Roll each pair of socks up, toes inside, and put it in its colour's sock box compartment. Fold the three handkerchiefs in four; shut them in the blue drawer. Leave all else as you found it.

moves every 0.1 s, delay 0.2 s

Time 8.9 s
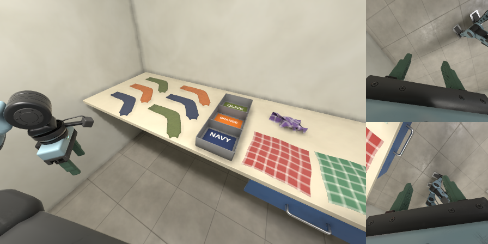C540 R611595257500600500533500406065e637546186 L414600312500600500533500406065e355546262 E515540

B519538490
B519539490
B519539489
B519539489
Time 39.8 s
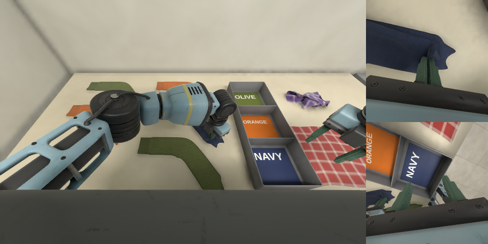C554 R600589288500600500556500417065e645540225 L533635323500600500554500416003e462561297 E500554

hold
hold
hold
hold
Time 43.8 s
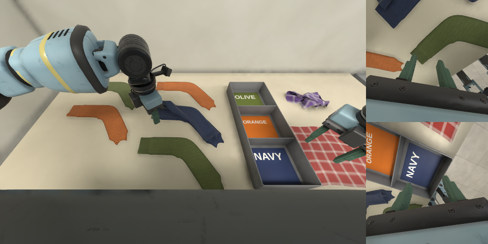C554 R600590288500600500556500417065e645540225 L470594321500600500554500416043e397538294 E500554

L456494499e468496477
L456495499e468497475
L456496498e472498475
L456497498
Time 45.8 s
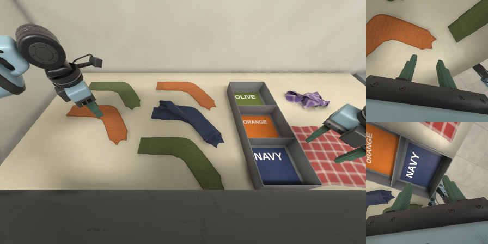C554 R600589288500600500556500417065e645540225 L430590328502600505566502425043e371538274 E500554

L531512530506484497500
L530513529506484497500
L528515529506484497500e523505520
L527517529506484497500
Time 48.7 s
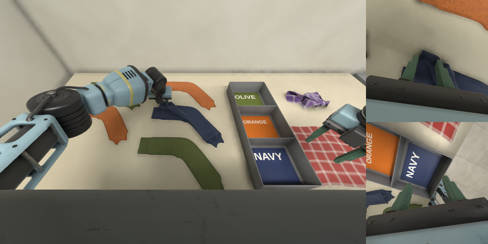C554 R600589288500600500556500417065e645540225 L475635378500594534600500499037e428563301 E500554

L500506500500500500497
L500506500500500500509
L500500500
hold
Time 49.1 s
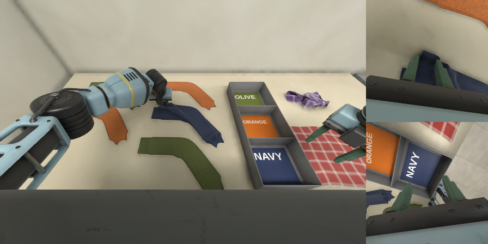C554 R600589288500600500556500417065e645540225 L475636379500594534600500499036e428564301 E500554

hold
hold
hold
hold
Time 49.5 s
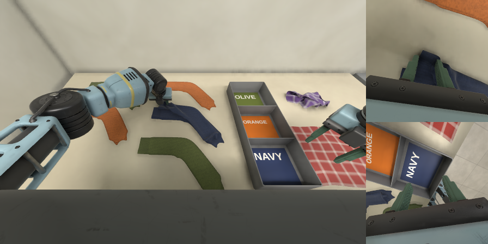C554 R600589288500600500556500417065e645540225 L475636378500594534600500499036e428564301 E500554

L500501500
L500502500
hold
hold
L500502501500500500494
L500503501
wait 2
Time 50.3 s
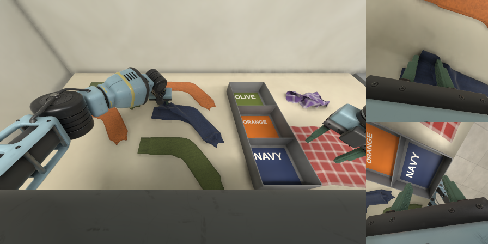C554 R600589288500600500556500417065e645540225 L475636379500594534600500499030e429564301 E500554

L500502500500500500495
L500503500
hold
hold
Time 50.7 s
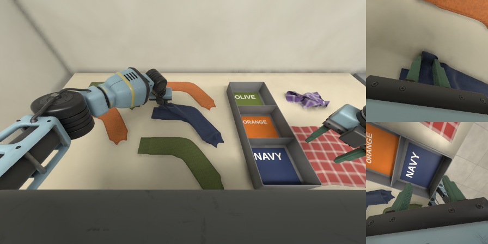C554 R600589288500600500556500417065e645540225 L475636379501594534600500499025e428564301 E500554

L499503500499500500494
hold
L499503500500500501500
hold
L500503500500500500495
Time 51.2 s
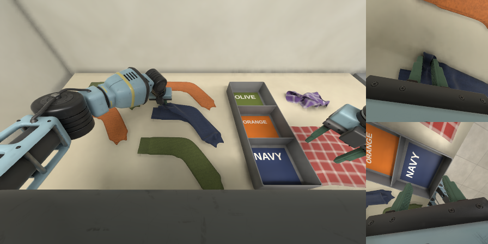C554 R600589288500600500556500417065e645540225 L475636379501594534600500499020e429564301 E500554

hold
hold
hold
L499503500500500501495
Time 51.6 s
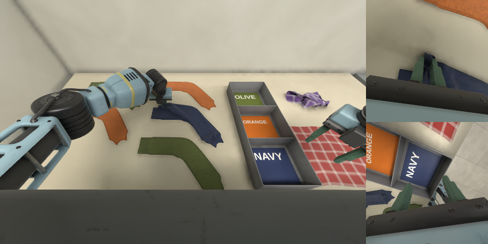C554 R600589288500600500556500417065e645540225 L475636379501594534600500499015e429564301 E500554

hold
hold
hold
L499503499499500500497
hold
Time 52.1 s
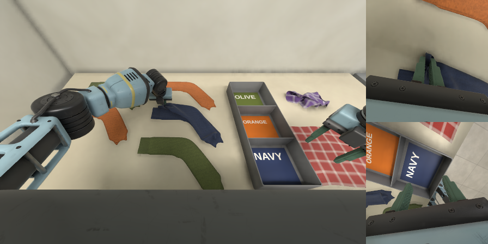C554 R600589288500600500556500417065e645540225 L475636379500594534600500499010e429564301 E500554

hold
hold
L499503500
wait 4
L499504500
hold
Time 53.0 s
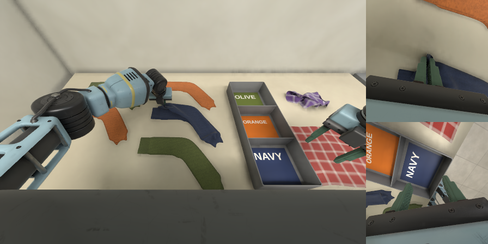C554 R600589288500600500556500417065e645540225 L475636379500594534600500499006e429564301 E500554

L499503500
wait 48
L500497499
L500492498
L501485496
L501480493
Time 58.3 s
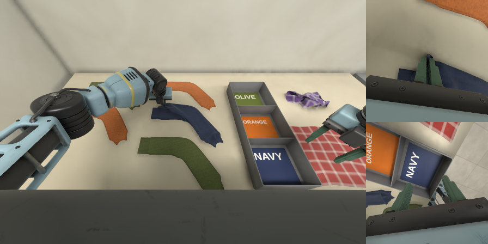C554 R600589288500600500556500417065e645540225 L475635378500594534600500499005e428563301 E500554

L502478492
L502480491
L502483490500500500500
L502483488
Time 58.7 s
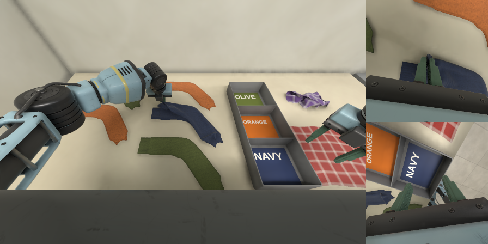C554 R600589288500600500556500417065e645540225 L475626375500594534600501499005e423559301 E500554

L500484485
L499486482e482489497
L497488480
L497491480
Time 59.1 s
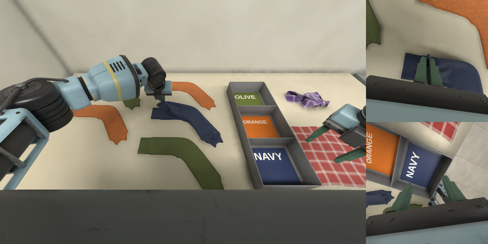C554 R600589288500600500556500417065e645540225 L475619368500594534600500499005e416555301 E500554

L496497482497500499500
L495504483493500499500
L493513484490500500500
L494518486490500500500
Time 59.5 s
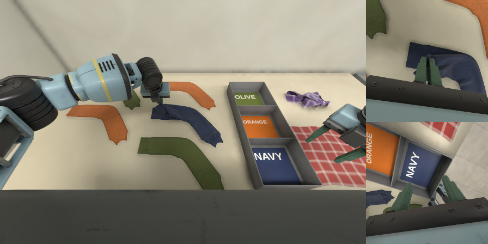C554 R600589288500600500556500417065e645540225 L473617360500595530600500499005e410554299 E500554

L494518489492500500500
L494515492494500500500
L497509496
hold
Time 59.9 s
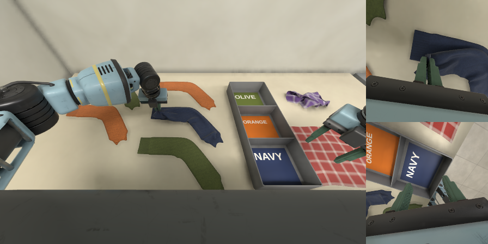C554 R600589288500600500556500417065e645540225 L471624356500598518600500499005e410557298 E500554

L500500500
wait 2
L499501503
L497502507
L496504511
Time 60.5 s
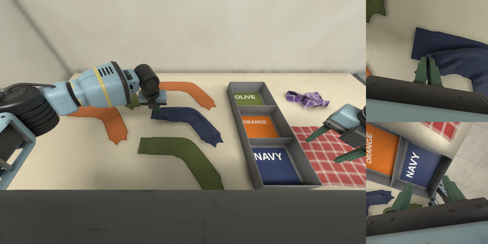C554 R600589288500600500556500417065e645540225 L470625355500598518600500499005e410558298 E500554

L495506513500501500500
L495508513
L495509513e509501503
L497511512500500500500
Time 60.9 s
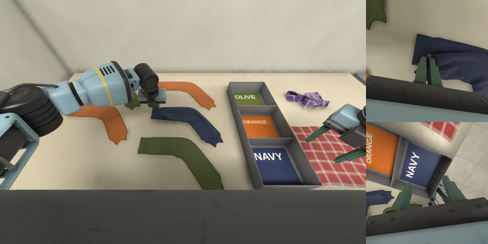C554 R600589288500600500556500417065e645540225 L469627360500598517600500498005e412559299 E500554

L499512511
L500511508
L500508505
hold
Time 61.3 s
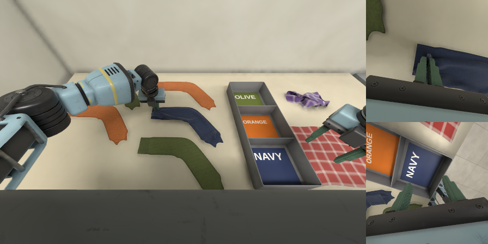C554 R600589288500600500556500417065e645540225 L468632365500599517600500498005e416560300 E500554

L500502501
hold
L500500500
L500500500500500500534
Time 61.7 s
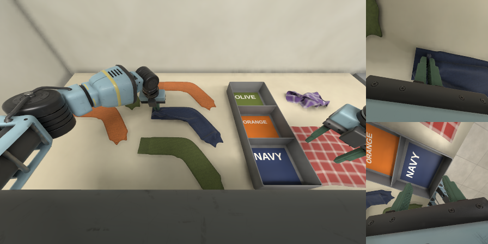C554 R600589288500600500556500417065e645540225 L468634366500599517600500498005e418562300 E500554

hold
hold
hold
hold
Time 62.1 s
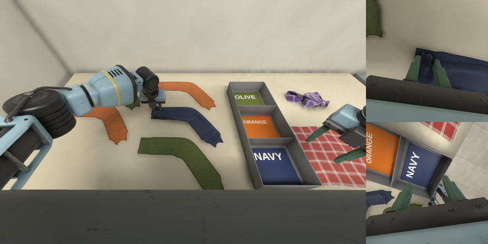C554 R600589288500600500556500417065e645540225 L468634366500598517600500498035e418562300 E500554

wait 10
L500491500
L499481499500500500504
L497471499
L495468497
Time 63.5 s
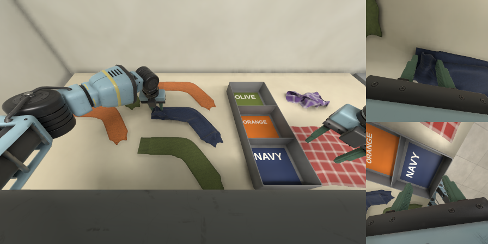C554 R600589288500600500556500417065e645540225 L468631366501598517600500498040e416560300 E500554

L494468497499499500500
L492474496498499500500e490484499
L490477494498500500500
L487478492497500500500
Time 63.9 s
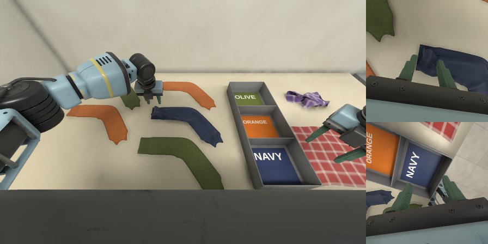C554 R600589288500600500556500417065e645540225 L465618365500599517600500499043e412553300 E500554

L484480489497500500500
L481480488497500500500
L479481486497500500500
L477482484497500500500
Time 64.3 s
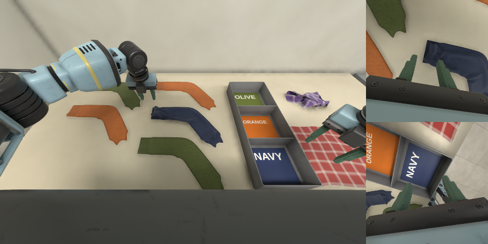C554 R600589288500600500556500417065e645540225 L459609361500599513600500499043e404549298 E500554

L474484482497500500500
L471484480497500500500
L469486478496500500500e472490483
L467488477496500500500
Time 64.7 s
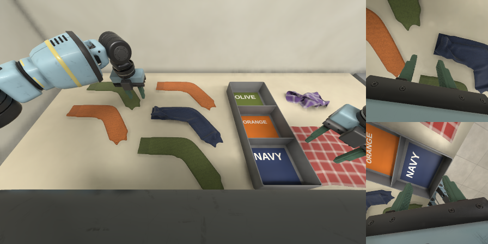C554 R600589288500600500556500417065e645540225 L448601354500600509600500499043e393546292 E500554

L464489475497500500500
L462491474497500500500
L459493472497500500500
L458496472497500500500
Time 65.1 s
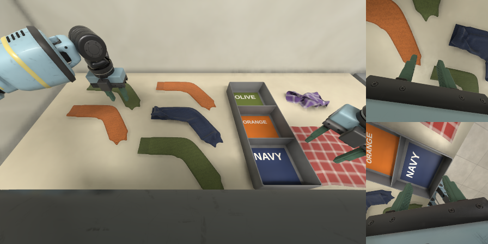C554 R600590288500600500556500417065e645540225 L436597346500600505600500498043e383544286 E500554

L465498476497500500500
L474499482
L487500490
L496500497499500501500
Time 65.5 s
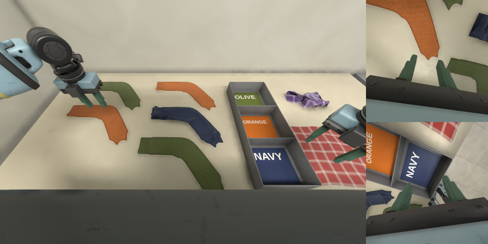C554 R600589288500600500556500417065e645540225 L419595335500600501600500498043e371543273 E500554

hold
hold
hold
hold
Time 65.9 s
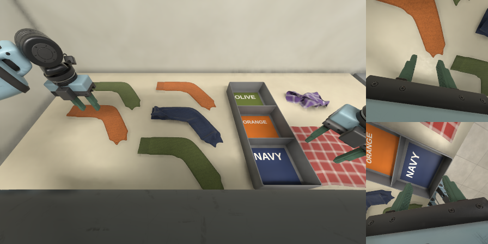C554 R600589288500600500556500417065e645540225 L415594332500600500600500498043e369543270 E500554

R500501500500501501500
R501503500500502501500 L500500500
R502504501500503501500
R501506501500504502500
R500508501500505503500e499515496
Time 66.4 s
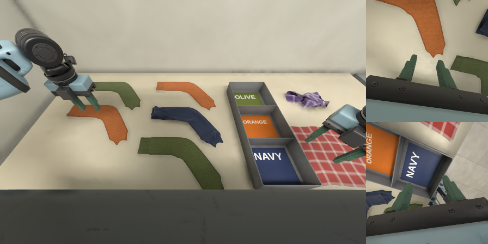C554 R600590288499600500555501416065e645541225 L415594332500600500600500498043e369543271 E500554

R500509502500506504500e500518498 Le500496500
R499510503500506504500e499520498
R497511504499506505500e498521501
R494513505499507505500e497520504
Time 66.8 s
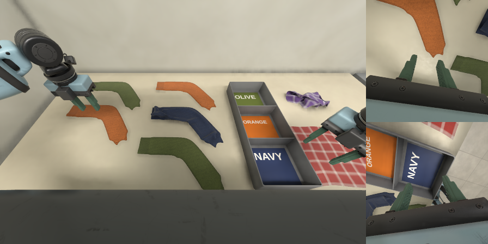C554 R600593288495600500549503413065e645546224 L415594332500600500600500498043e369542270 E500554

R491515506499506505500e496522506
R487515508499505506500e495526507
R484515509499505506500e493527511
R480515511499504506500e492526514
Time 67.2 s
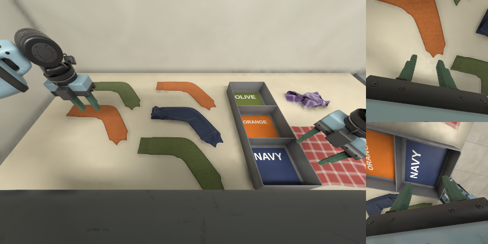C554 R598598290487599500540505409065e644555225 L415594332500600500600500498043e369542270 E500554

R476514513499503505500e491523518
R473513514499501505500e489522522
R470512515498500504500e487521526
R467510515498499503500e485519529
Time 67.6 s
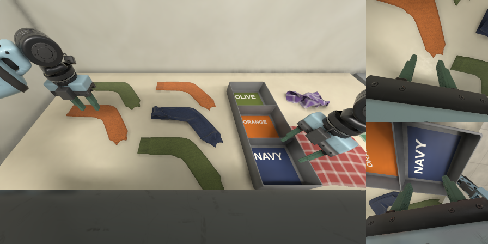C554 R588605296478598499534507406065e639569233 L415594332500600500600500498043e369542270 E500554

R466506516499498502500e485514530
R465506515500497501500e484511532
R464504515500496500500e483507533
R465502515501495499500e481503534
